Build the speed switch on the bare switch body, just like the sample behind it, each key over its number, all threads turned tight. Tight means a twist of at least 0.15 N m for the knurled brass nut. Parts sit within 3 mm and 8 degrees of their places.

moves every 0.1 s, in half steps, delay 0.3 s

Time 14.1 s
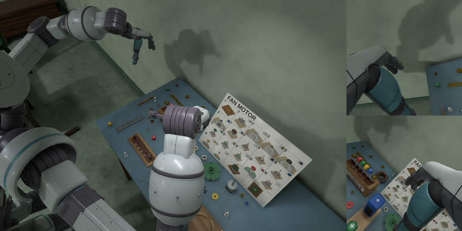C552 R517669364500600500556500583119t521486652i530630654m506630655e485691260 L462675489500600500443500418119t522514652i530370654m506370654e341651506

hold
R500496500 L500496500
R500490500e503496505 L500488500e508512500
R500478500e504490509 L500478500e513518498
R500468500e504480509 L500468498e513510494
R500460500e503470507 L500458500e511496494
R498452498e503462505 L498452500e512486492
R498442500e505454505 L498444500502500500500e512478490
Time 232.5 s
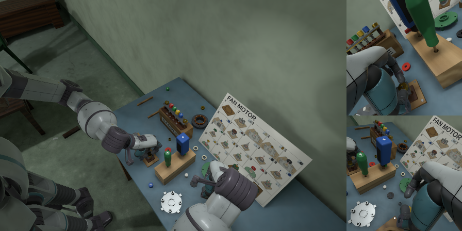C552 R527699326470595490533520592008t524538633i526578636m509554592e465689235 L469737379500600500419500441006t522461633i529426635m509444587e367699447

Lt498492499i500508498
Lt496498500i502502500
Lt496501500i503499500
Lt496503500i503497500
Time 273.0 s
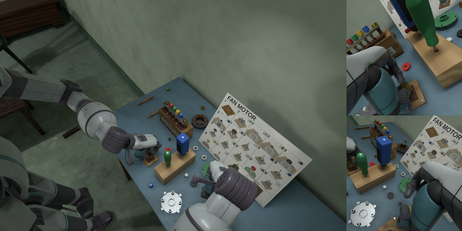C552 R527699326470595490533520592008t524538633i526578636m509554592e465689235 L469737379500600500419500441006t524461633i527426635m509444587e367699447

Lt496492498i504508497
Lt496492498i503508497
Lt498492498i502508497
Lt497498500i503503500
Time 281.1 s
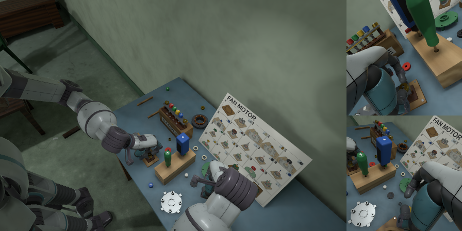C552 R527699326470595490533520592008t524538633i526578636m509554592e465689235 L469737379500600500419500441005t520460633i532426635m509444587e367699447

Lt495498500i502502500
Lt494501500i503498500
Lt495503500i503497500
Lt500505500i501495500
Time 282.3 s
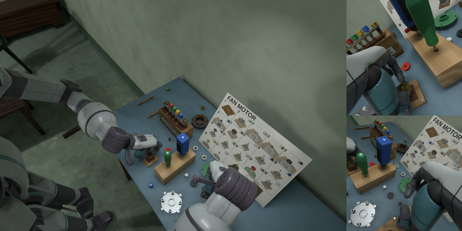C552 R527699326470595490533520592008t524538633i526578636m509554592e465689235 L469737379500600500419500441011t524465633i527422635m509444587e367699447

Lt498494498i502506498
Lt497494498i503506498
Lt496494498i504507497
Lt495493498i504508497
Lt496493499i504508497
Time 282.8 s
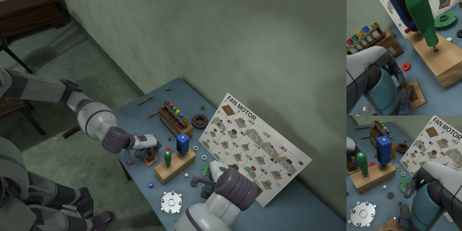C552 R527699326470595490533520592008t524538633i526578636m509554592e465689235 L469737379500600500419500441007t523462633i528425635m509444587e367699447

Lt496492499i503509498
Lt497492499
Lt498493499
Lt497496499i500503498
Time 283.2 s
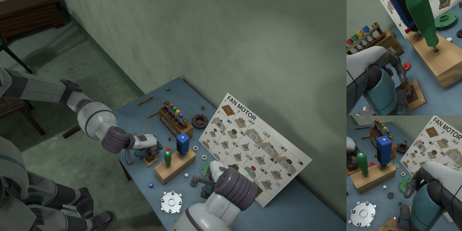C552 R527699326470595490533520592008t524538633i526578636m509554592e465689235 L469737379500600500419500441004t518460633i534427635m509444587e367699447

Lt495500499i502499499
Lt494502499i503497499
Lt498504500i502496500
Lt505505500i497494500
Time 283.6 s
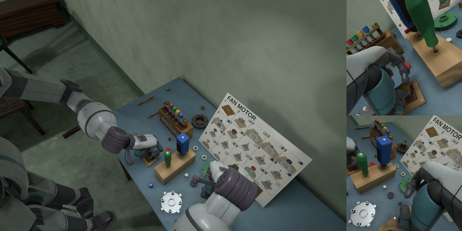C552 R527699326470595490533520592008t524538633i526578636m509554592e465689235 L469737379500600500419500441000t515458634i537430635m509444587e367699447

Lt511505500i491494500
Lt513504500i488495500
Lt499499500i501500500
Lt501501500i499498501m500501504
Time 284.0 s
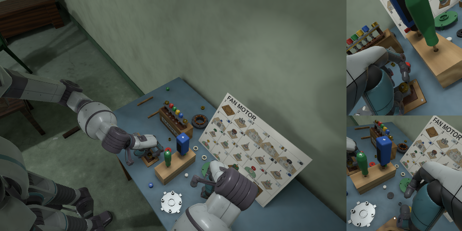C552 R527699326470595490533520592008t524538633i526578636m509554592e465689235 L469737379500600500419500441006t511461633i539426635m509444587e367699447

Lt503501500i496497501m500501505
Lt506500500i492498500m500501505
Lt504500500i495499500
hold
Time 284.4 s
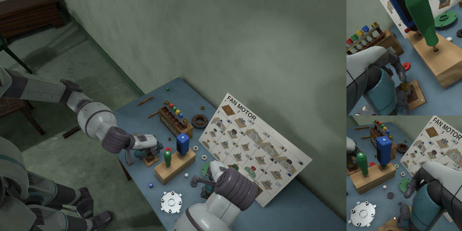C552 R527699326470595490533520592008t524538633i526578636m509554592e465689235 L469737379500600500419500441010t518463633i534422635m509444587e367699447

L500502500500486500500
L500502500500466500500
L498504499500450500500
L498502499502442501500e526536433
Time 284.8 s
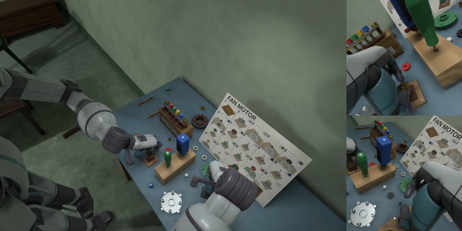C552 R527699326470595490533520592008t524538633i526578636m509554592e465689235 L469737379500600500419500441011t524464633i526420635m509445592e367699447

L497502498502454501500
hold
L500502500502494501500
hold
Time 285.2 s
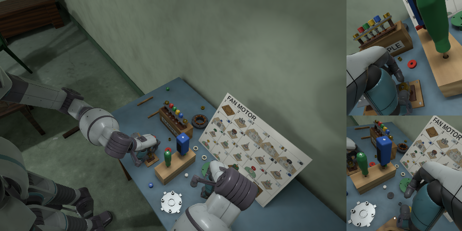C552 R527699326470595490533520592008t524538633i526578636m509554592e465689235 L469737379500600499440499420011t524464633i526420635m509445592e369705436

hold
Lt500498500i500502500
L500500500t500495500i500505500
L499498502
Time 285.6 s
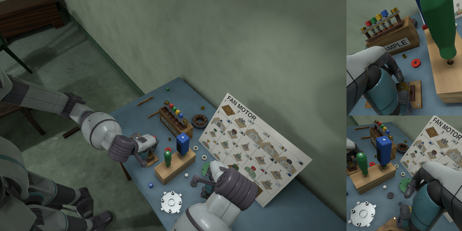C552 R527699326470595490533520592008t524538633i526578636m509554592e465689235 L469737379500600500448500414011t524464633i526420635m509445592e371706433

Lt500501500i501505500
Li500502500
Lt501494497i501506497m500501499
Lt501486494i502511494m500501496
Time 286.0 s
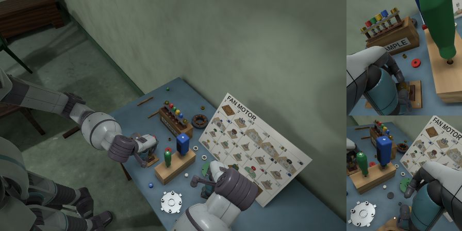C552 R527699326470595490533520592008t524538633i526578636m509554592e465689235 L469737379500600500448500414007t524462634i526423636m509445592e371706433

Lt502482491i503515491
Lt502483492m500500496
Lt502482492i503516492m500500496
L500500500500504500500m500500496
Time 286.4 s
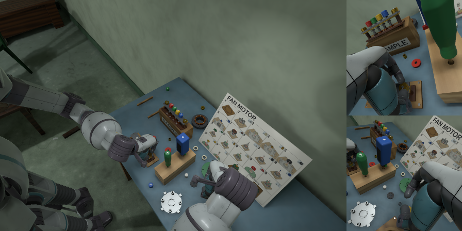C552 R527699326470595490533520592008t524538633i526578636m509554592e465689235 L469737379500600500448500414005t524461633i527426635m509446591e371706433

L500500500500514500500m500500496
L502500501500526500500i503516491m500500496
L502500501500534500500
L503500500500536500500m500500496e487474545
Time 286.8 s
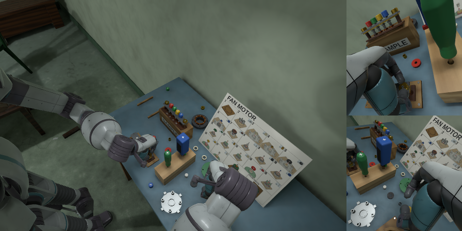C552 R527699326470595490533520592008t524538633i526578636m509554592e465689235 L469737379500600500447500415004t524461633i527426635m509446585e371706434

L503500500499536502500
L503500500497536500500
L503500500498536499500m500498499
L503500500498534499500
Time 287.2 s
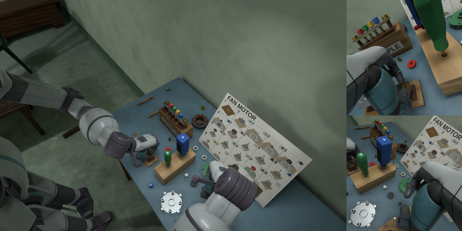C552 R527699326470595490533520592008t524538633i526578636m509554592e465689235 L469737379500600501431500427004t525461633i527426635m509446581e369703440

L503500500500526500500e495478531
L503500500500516500500
L503500500500512500500
L503500500498512499500
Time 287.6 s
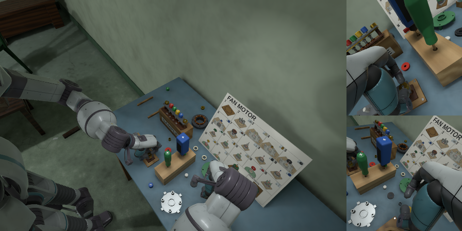C552 R527699326470595490533520592008t524538633i526578636m509554592e464689235 L469737379500600500416500446005t526461633i527426635m509444579e366698448

L503500500500512500500
L503500500500512500500
L503500500500512500500
L503500500500514500500
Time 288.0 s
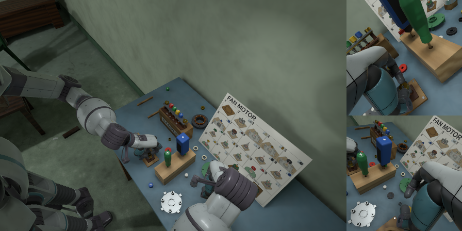C552 R527699326470595490533520592008t524538633i526578636m509554592e465689235 L469737379500600500411500455005t526461633i527426635m509444579e365695452

L503500500500514500500
L503500500500512500500
L503500500500512500500
L503500500500512500500
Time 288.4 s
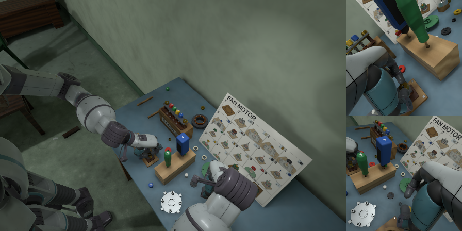C552 R527699326470595490533520592008t524538633i526578636m509554592e465689235 L469737379500600500407500462005t526461633i527426635m509444579e365694454

L503502500500512500500e498486516
L503502500498512499500
L500500500500496500500
hold
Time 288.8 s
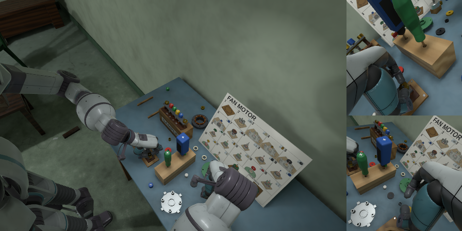C552 R527699326470595490533520592008t524538633i526578636m509554592e465689235 L469737380499600500405500470006t526461633i527426635m509444579e364692456

Lt498483492i503517491
hold
hold
Lt499490495i502510495
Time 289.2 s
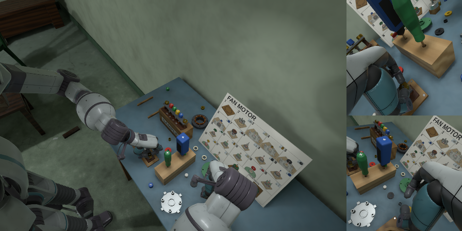C552 R527699326470595490533520592008t524538633i526578636m509554592e464689235 L469737379499600500405499469005t526461633i527426635m509444579e364691456

Lt500499500i500501500
Lt500501500i500499500
Lt500501500
Lt500501499i500499499
Lt500501500
Lt500504500i500496500
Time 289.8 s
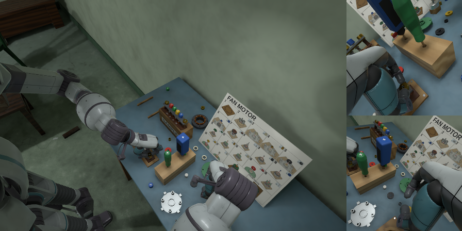C552 R527699326470595490533520592008t524538633i526578636m509554592e465689235 L469737379499600500405500469007t526462634i526425636m509444579e364691456

Lt500504500
hold
Lt499500500m500501506
L500500500500488500500t499498500m500500507
L501500498500460500500m500500507
L501502496498438499500t499498500m500500507
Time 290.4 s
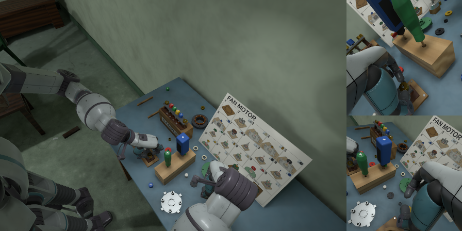C552 R527699326470595490533520592008t524538633i526578636m509554592e464689235 L469737379499600500405500470014t526466633i526420636m509444579e364691456

L498502496501428498500t499499500m500501506
L497500498503438500500m500501505e525546427
L498500499503464500500
hold
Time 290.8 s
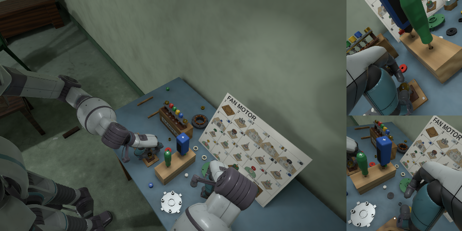C552 R527699326470595490533520592008t524538633i526578636m509554592e464689235 L469737379500600499414499449012t525464633i526420636m509444587e366697449

hold
L500500500
Lt500501500i500502500m500500501
Li500505500
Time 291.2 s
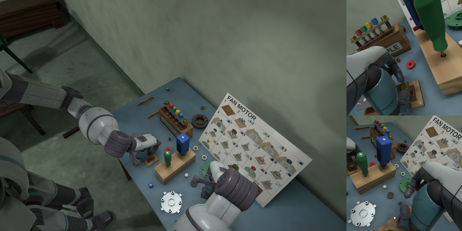C552 R527699325470595490533520592008t524538633i526578636m509554592e465689235 L469737379500600499432500427011t524464633i526420636m509446592e368703440

Li500505500
Li500506500
Li501506500
Lt500496499i500503498
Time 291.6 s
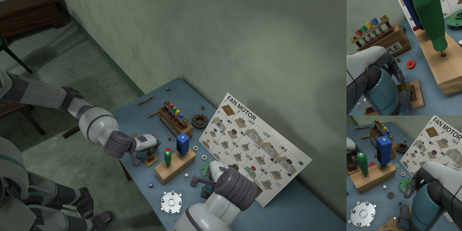C552 R527699326470595490533520592008t524538633i526578636m509554592e465689235 L469737379500600500432500427011t524465633i526422636m509446593e369703440

Lt501490496i502507495m500500497
Lt502484494i503512492m500501496
L498500499t502483493i503515492
Li503516491m500500496
Lt501486494i502515492m500500496
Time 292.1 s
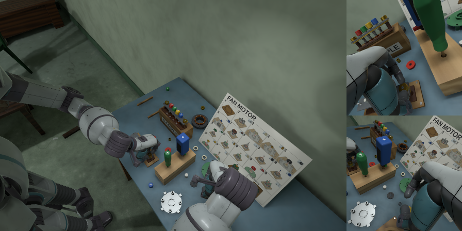C552 R527699326470595490533520592008t524538633i526578636m509554592e465689235 L469737379500600500432500427007t524464633i527427635m509445592e369703440

L501500498500512500500t501487494i502513492m500500496
L501500498500526500500i501514492m500500496
L501500498500534500500m500500496
L503500500499536502500t501490496i502512494m500500496e490470545
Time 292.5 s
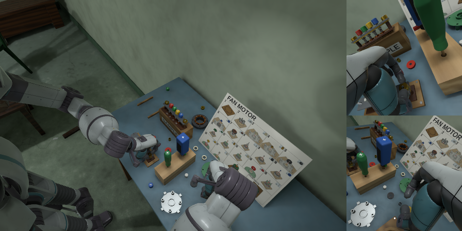C552 R527699326470595490533520592008t524538633i526578636m509554592e465689235 L469737379500600500432500427005t525462633i528426636m509446587e368703440

L503500500499536502500i502512493m500500496
L503500500500538500500m500499497
L501500498498538499500t499494498i502508496m500499497
L503500500498538499500t499493497i502509495m500498498
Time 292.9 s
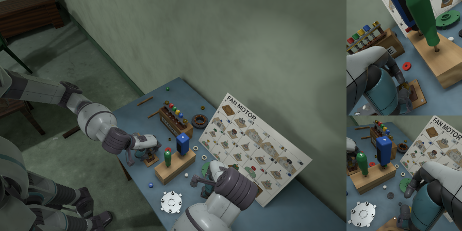C552 R527699326470595490533520592008t524538633i526578636m509554592e465689235 L469737379500600501418500442005t525461632i527426635m509446582e367699446

L503502500499536502500t499491496i502510494m500499499e491466540
L502502501500536500500t499489495i502512494
L502502501498536499500t499487494i503513493
L502502501498536499500t499485493i503515492
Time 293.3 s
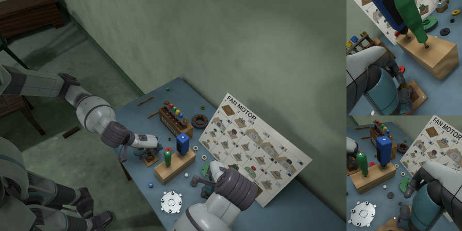C552 R527699326470595490533520592008t524538633i526578636m509554592e464689235 L469737379500600501406500465006t526462633i527427635m509445578e364693454

L500502503499528502500t498484492
L500502503499520502500
L500502503500514500500i503516491
L500502503500514500500
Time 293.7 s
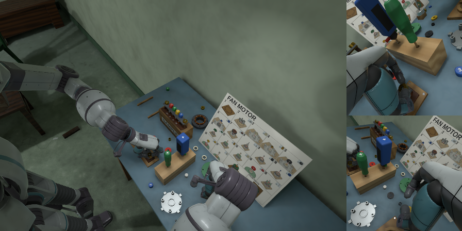C552 R527699326470595490533520592008t524538633i526578636m509554592e464689235 L470737379500600501401501489007t528462633i528427635m509444578e363687461

L500502503500514500500
L500500500500498500500
hold
hold
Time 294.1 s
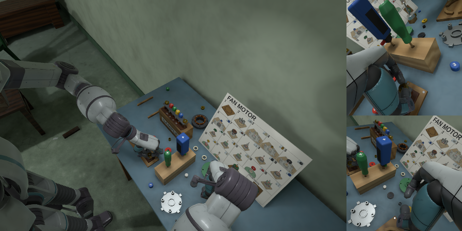C552 R527699326470595490533520592008t524538633i526578636m509554592e464689235 L470737379500600501400500501007t529462633i527426635m509444578e363684464

hold
Lt495484492
hold
L500500500500504500500
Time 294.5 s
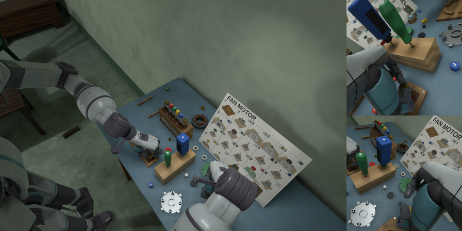C552 R527699326470595490533520592008t524538633i526578636m509554592e464689235 L470737379500600501400500500007t529462633i527426635m509444578e363685463

L500500500500508500500
L500500500500512500500
L500500500500512500500
L502500501500512500500
L500500503500512500500
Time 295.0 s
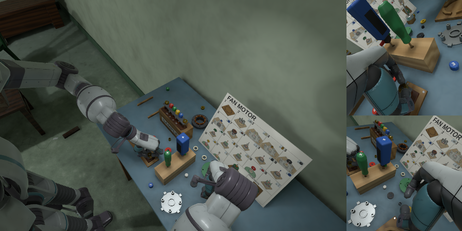C552 R527699326470595490533520592008t524538633i526578636m509554592e464689235 L470737379500600501400500502007t529462633i527426635m509444578e363684464

L500500503500512500500
L500500503500510500500
L500500503500508500500
Lt493484492
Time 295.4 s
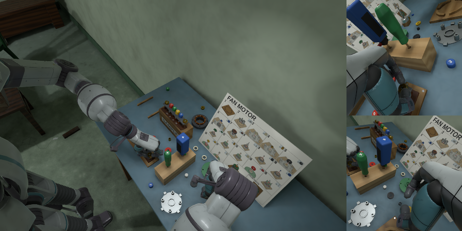C552 R527699325470595490533520592008t524538633i526578636m509554592e464689235 L470737378500600501400500510007t529462633i527426635m509444578e363682465

hold
hold
L500500500500500500500
hold
hold
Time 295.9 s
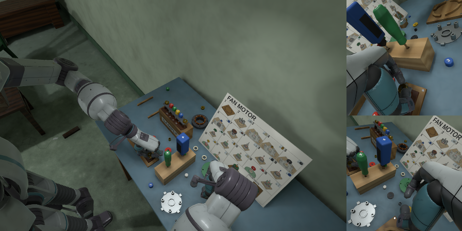C552 R527699326470595490533520592008t524538633i526578636m509554592e464689235 L470737378500600501401500514007t529462633i527426635m509444578e363681466

hold
Lt497486494
Lt498493497i502508496
Lt500501500i500501500
Li500499500
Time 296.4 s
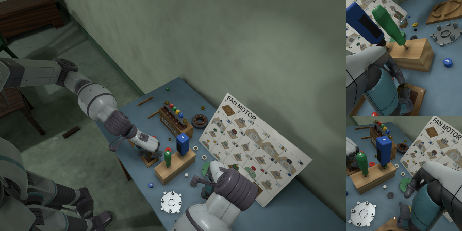C552 R527699325470595490533520592008t524538633i526578636m509554592e464689235 L470737378500600501401500513006t526462633i527427635m509444578e363681466

L501500506
Lt499501500i499498500
Lt500502500i500497500
Lt499506501i499493500m500500502
Lt498508500i499492500m500501507
Lt498505500m500502509
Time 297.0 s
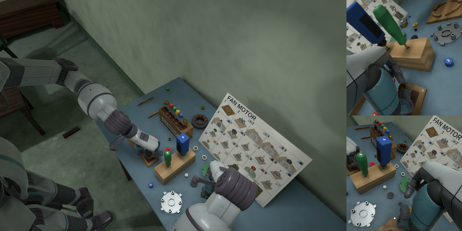C552 R527699326470595490533520592008t524538633i526578636m509554592e464689235 L470737378500600501401500513008t527463633i527426635m509444578e363681466

Lt499500500m500502509
L502496501t499497500m500500507
L504490505m500499505
L507480510m499499504
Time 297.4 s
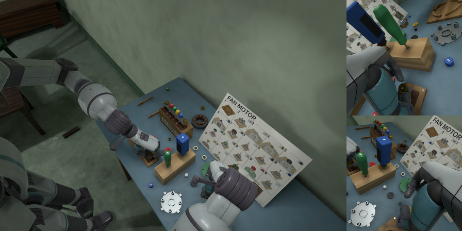C552 R527699326470595490533520592008t524538633i526578636m509554592e464689235 L470737379500600501401500514018t525470633i526418636m509445584e363681466

L510472514
L518460523t500499500
L528448533
L542436547499498502500
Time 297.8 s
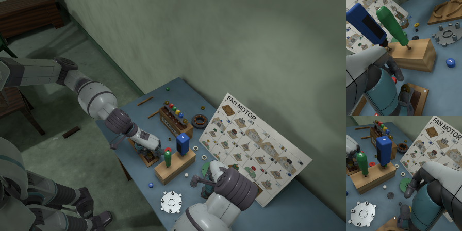C552 R527699326470595490533520592008t524538633i526578636m509554592e464689235 L470735379500600501401500514016t524468634i526417636m509445592e363680467

L550434560499496502500e525450527
L556434570e523448529
L559436572500496500500e523450526
L559438572498496499500e522454521
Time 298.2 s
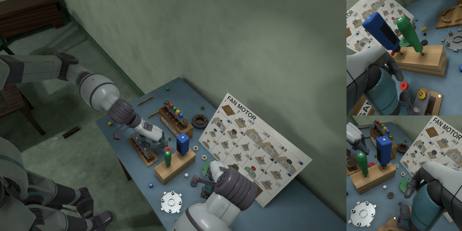C552 R527699326470595490533520592008t524538633i526578636m509554592e464689235 L476725386500600501401500513016t524467634i526417636m508445593e366675470

L561438573498496499500e523456519
L563446574500496500500e523458516
L565456578500494500500e525464510
L568466580e524468507
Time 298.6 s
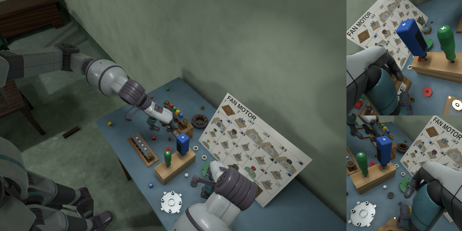C552 R527699326470595490533520592008t524538633i526578636m509554592e464689235 L488712400500600500401500511016t524467634i526417636m508445593e371665475

L568480583500494500500e525476503
L568500583e526486499
L569512586501496498500e526490494
L567530582501496498500e525498489
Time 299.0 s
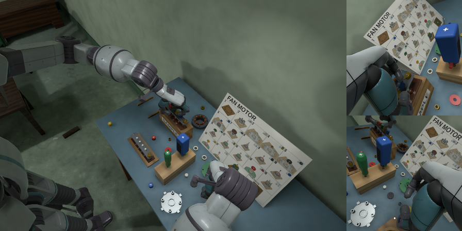C552 R527699326470595490533520592008t524538633i526578636m509554592e464689235 L501703415500600500400500508016t524467634i526417636m508445593e376657478

L563546577501494498500e528508485
L558562571e528514481
L554574566501496498500
L552574564501496498500
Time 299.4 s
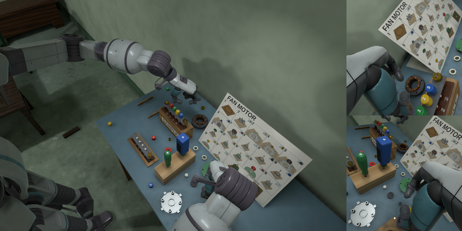C552 R527699326470595490533520592008t524538633i526578636m509554592e464689235 L515705432499600500400499505016t524467634i526417636m508445593e382654477

L550578560501496498500
L547584558501496498500
L546586555
L538584547
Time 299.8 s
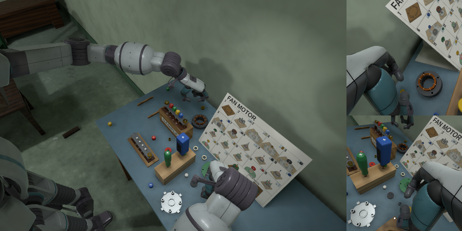C552 R527699326470595490533520592008t524538633i526578636m509554592e465689235 L526718446499600499400499502016t524467634i526417636m508445593e389657472

L529580535502498497500e534520466
L518564523
L511546513501498498500
L503528502
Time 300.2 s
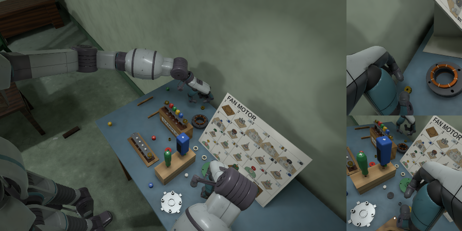C552 R527699326470595490533520592008t524538633i526578636m509554592e464689235 L536734457499600499400499500016t524467634i526417636m508445593e397662464

L500514500
hold
hold
hold
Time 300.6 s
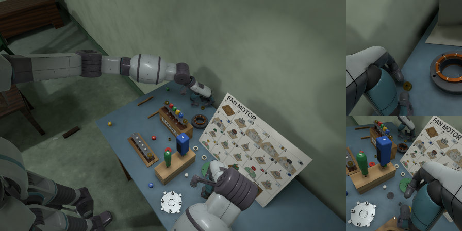C552 R527699326470595490533520592008t524538633i526578636m509554592e464689235 L539744460500600499400500499016t524467634i526417636m508445593e401664460

hold
hold
L503502500
L506506499
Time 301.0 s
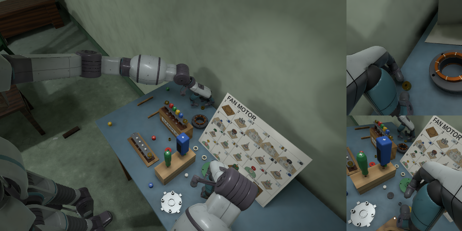C552 R527699326470595490533520592008t524538633i526578636m509554592e464689235 L539744460500600499400500499016t524467634i526417636m508445593e401664460

L510508497
L510508497
L508508499
L506510499
L504512498
